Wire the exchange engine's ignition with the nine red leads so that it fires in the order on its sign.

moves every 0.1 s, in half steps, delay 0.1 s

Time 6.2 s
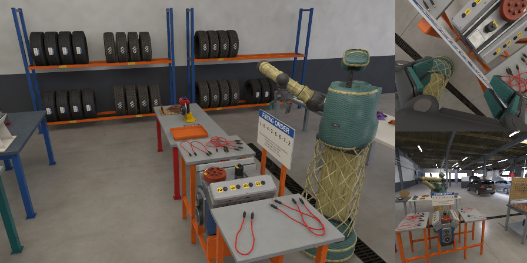C522 R644657744501600500425501566112e633596863

B500500585
B500500584
B500500583
B500500580
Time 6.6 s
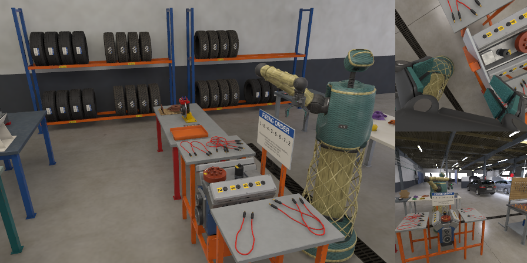C522 R664657709501600500411501545112e623596821

B500500578
B500500575
B500500571
B500500568
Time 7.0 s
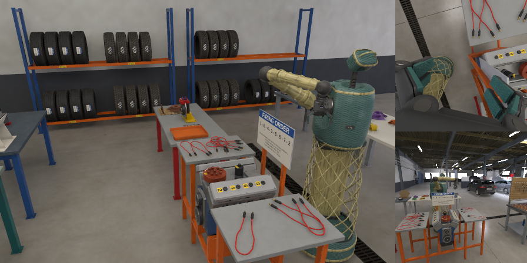C522 R690657681501600500403501523112e624596781

B500500563
B500500559
R500500503 B500500555
B500500550
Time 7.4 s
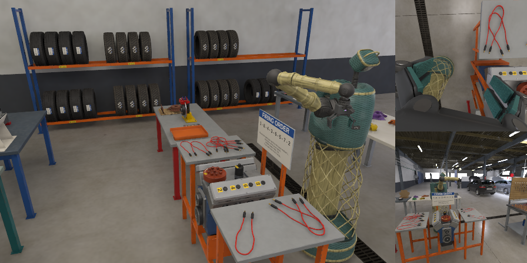C522 R718657662501600500400501502112e634596742

B500500546
B500500540
B500500534
R499498501 B500500529
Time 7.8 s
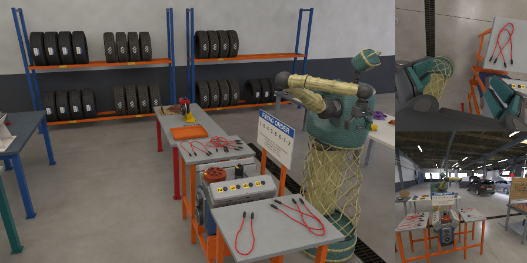C522 R737657654500600500401501488112e642596723

B500500523
B500500517
R499500501 B500500511
hold
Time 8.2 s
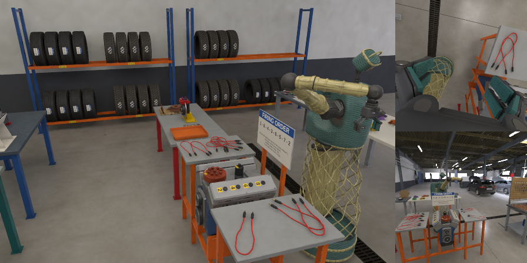C522 R746657651500600500402501482112e646597716

B502500501
B506500500
B511500499
B517500499
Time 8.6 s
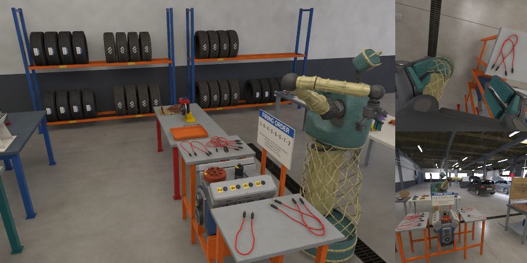C522 R747656649501600500402501482112e647597713

B522500500
B527500500
B532500499
B537500499
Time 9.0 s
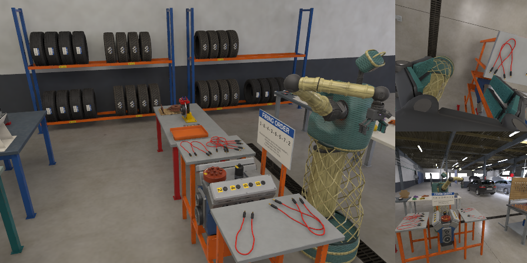C522 R749657641501600500402501482112e648597705

B541500500
B545500500
B550500499
B554500499
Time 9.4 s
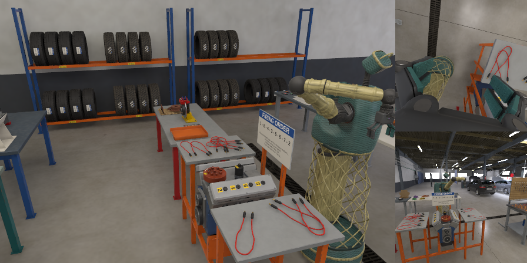C522 R752657621501600500402501482112e652597683

B557500500
B560500500
B564500499
B566500499
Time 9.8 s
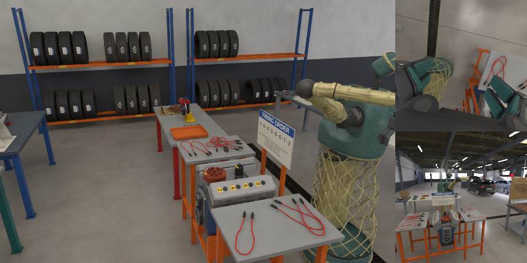C522 R757656597501600500402501482112e657597658

B567500499
B570500500
B571500499
B572500499
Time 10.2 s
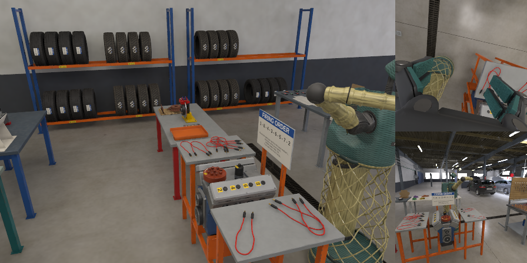C522 R761656571501600500402501482112e661597636

B573500499
B574500500
B573500500
B573500499
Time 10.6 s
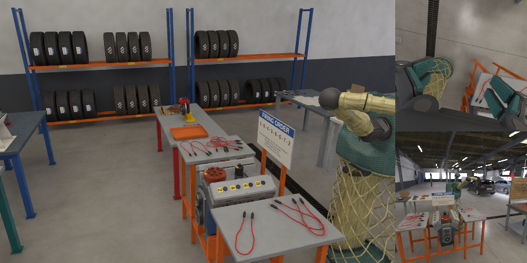C522 R767657536501600500402501482112e668597598

B573500499
B571500499
B570500500
B567500500
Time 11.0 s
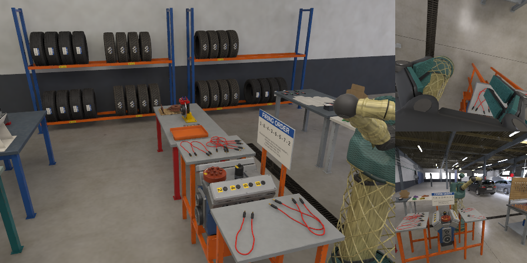C522 R772657509501600500402501482112e672597575

B565500500
B562500499
B559500499
B556500499
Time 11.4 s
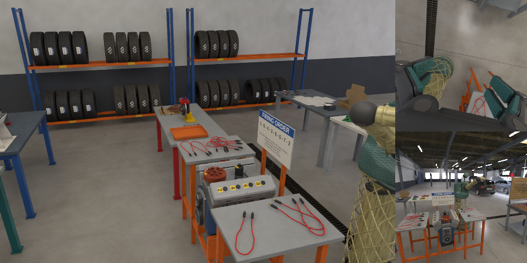C522 R778657478501600500402501483112e678597541

B552500500
B549500500
B545500500
B540500499
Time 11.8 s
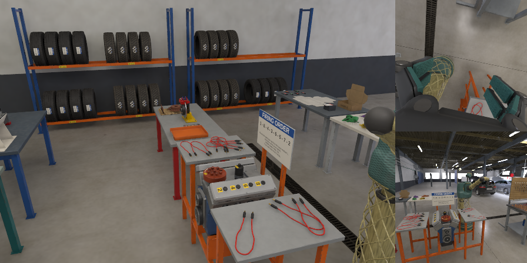C522 R781657459501600501402501483112e681597525

B535500499
B531500500
B527500500
B521500500
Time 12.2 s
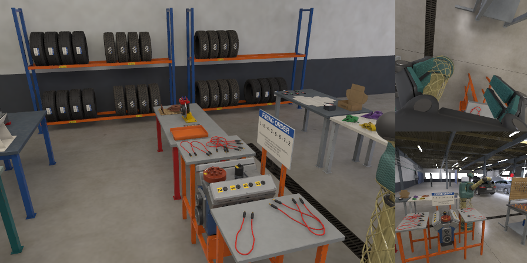C522 R784657442501600500401501483112e684597507

B516500500
B511500500
hold
B503500499
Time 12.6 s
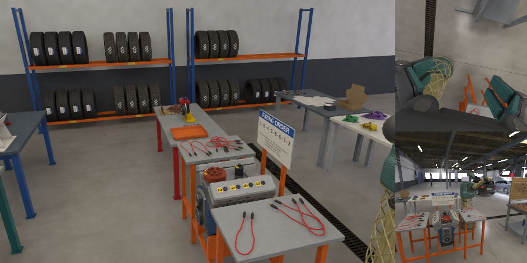C522 R785657436501600501401501483112e685597502

B506500494
B511500488
B516500482
B522500476
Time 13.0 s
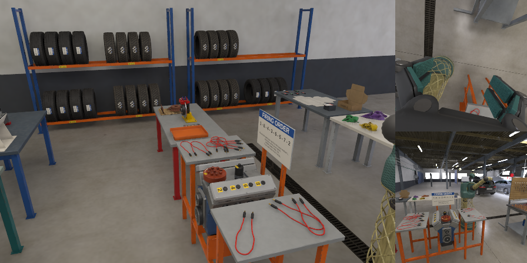C522 R782656434501600500401501485112e683597502

R500500500 B528499469
B533499463
B538498459
R499500499 B543498454
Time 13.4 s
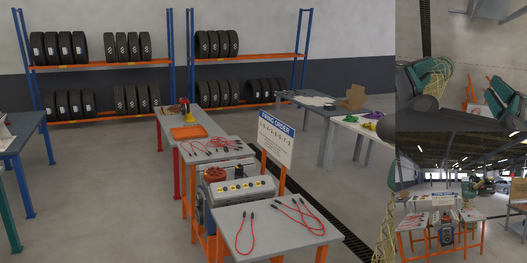C522 R769656427501600500400501495112e677597505

B548498450
B553497445
B556497440
B559497438
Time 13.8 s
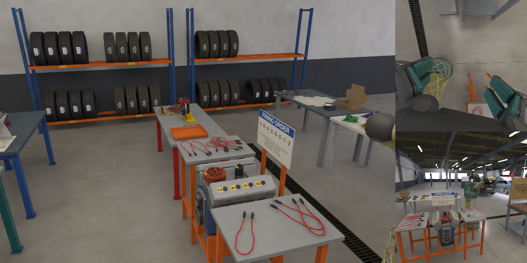C522 R746656418501600500401501511112e667597510

B563496434
B565496430
B567495429
R499500501 B570495426
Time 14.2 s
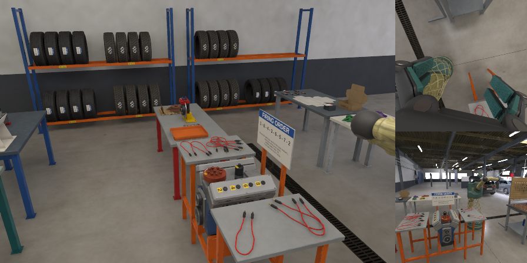C522 R720656412501600500404501528112e659597516

B571495425
B571495425
B573494423
B572494424
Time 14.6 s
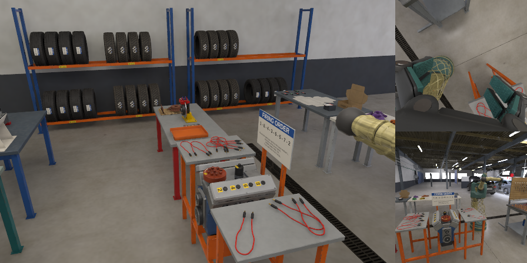C522 R680657413501600500414501552112e647597530

B572495425
B572495426
B571495426
B569495427
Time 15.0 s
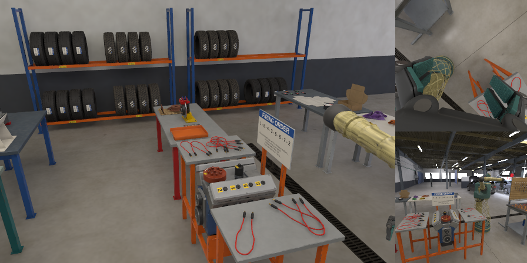C522 R646657421501600500428501570112e641597543

B566495429
B562495434
B561495436
B558496441
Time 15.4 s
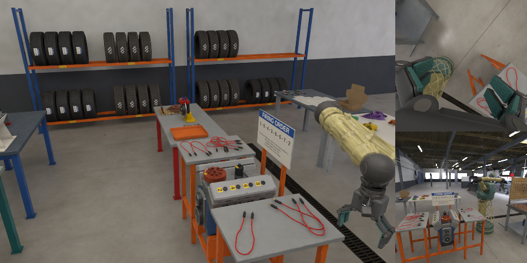C522 R620657435501600500443501582112e638597553

B554496446
R501500499 B549497450
B544497455
B541497460
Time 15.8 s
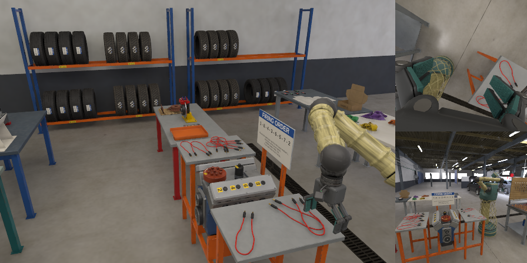C522 R598657451501600499458501591112e637597564

R503498497 B535498466
B530498473
B525499479
B519499486
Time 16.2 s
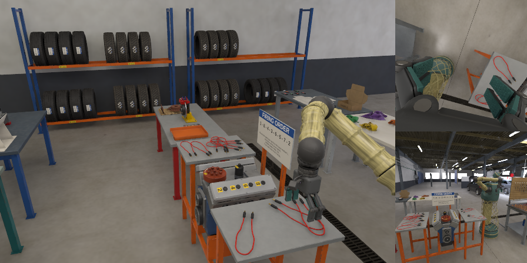C522 R586657464501600499470501595112e638597572

R504498496 B514499490
B508499493
hold
hold
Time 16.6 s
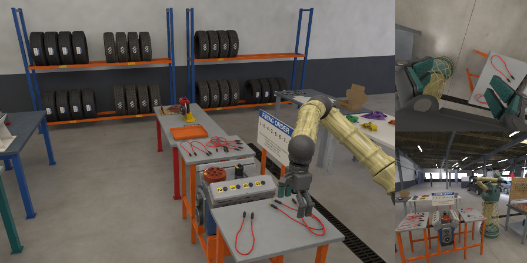C522 R581657468501600499473501596112e637597574

hold
hold
hold
R499500499
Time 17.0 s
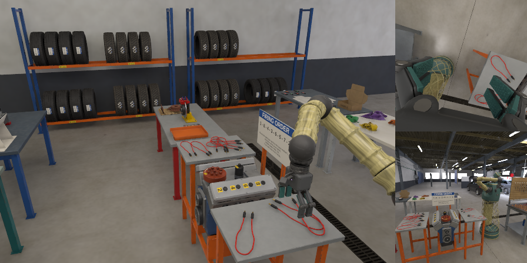C522 R581656468500600499473501596112e637597573

hold
hold
hold
hold
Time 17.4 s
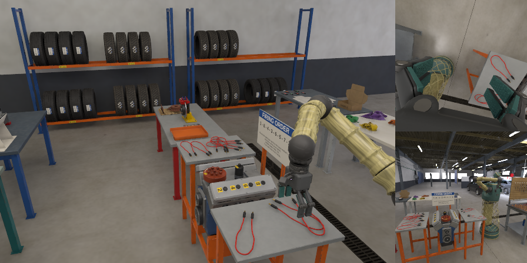C522 R581657468500600499474501596112e637597574

B501500500
B504500500
B510500501
B517500502
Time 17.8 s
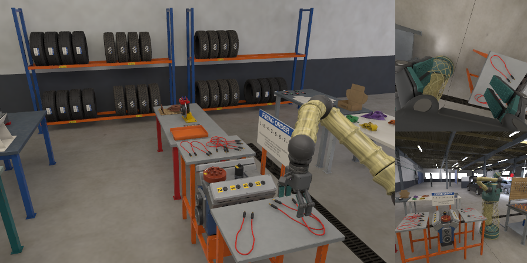C522 R581656469500600499474501597112e637597574

B524500505
B530500507
B536501508
B542501509
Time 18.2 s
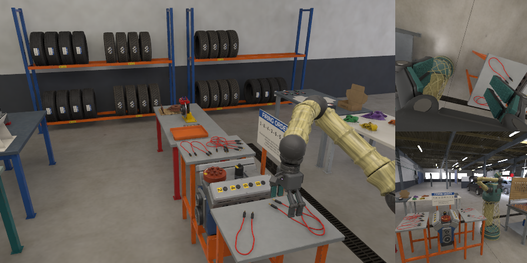C522 R572656468500600499475501597112e629597573

B547501507
B552501506
B557502506
B561502505
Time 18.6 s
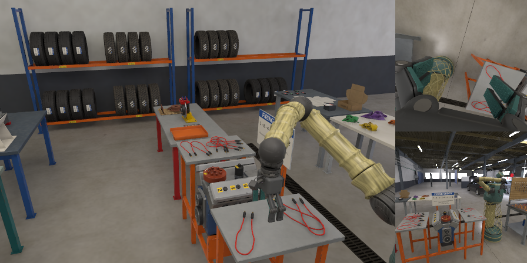C522 R549656461500600499474501597112e602597565

B564502502
B566502500
B569501499
B571501498
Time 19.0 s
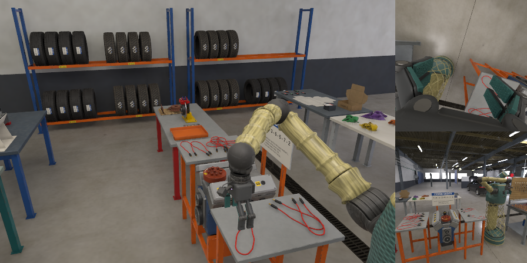C522 R522657452500600499473501596112e574597556

B572501499
B572501499
B572501498
B571501498
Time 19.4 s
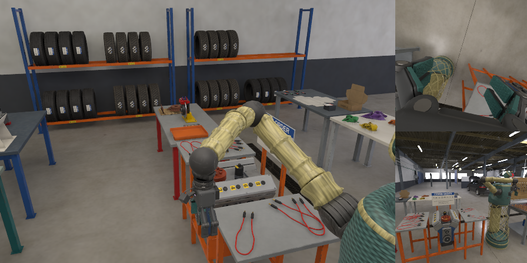C522 R496657444501600499473501596112e552597550

B569501498
B568501498
B563501498
B561501498
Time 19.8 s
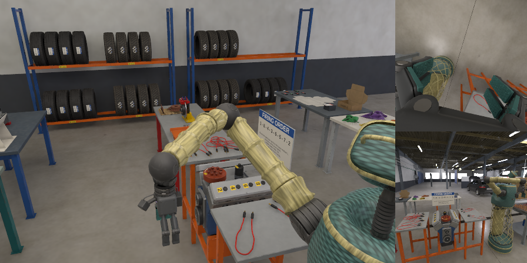C522 R463657435501600499473501596112e516597540

B556500498
B553500498
B547500499
B542501500
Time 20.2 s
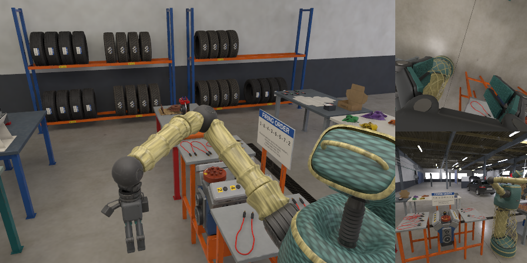C522 R443657430501600499474501596112e499597535

B537500500
B531500498
B524500499
B518500500
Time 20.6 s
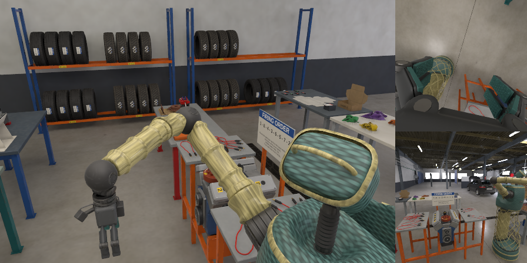C522 R426657425501600499474501596112e481597530

B511500500
hold
B503500499
B507500495
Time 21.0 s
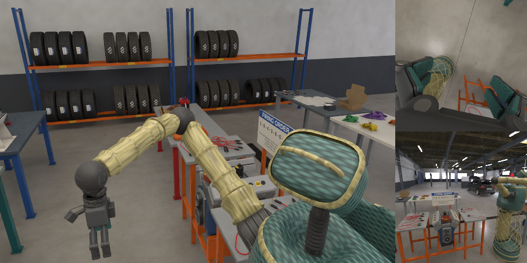C522 R422657425501600499474501597112e479597530

B512500488
B517500482
B522500476
R501500501 B527500469
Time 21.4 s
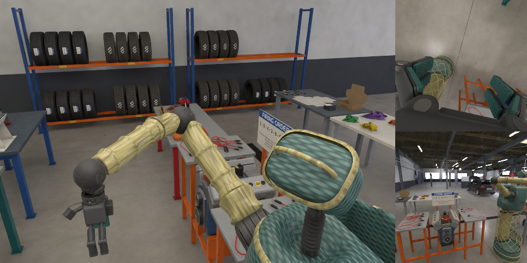C522 R419657428500600499477501597112e479597531

B532499463
B537499458
B541498454
B545498451
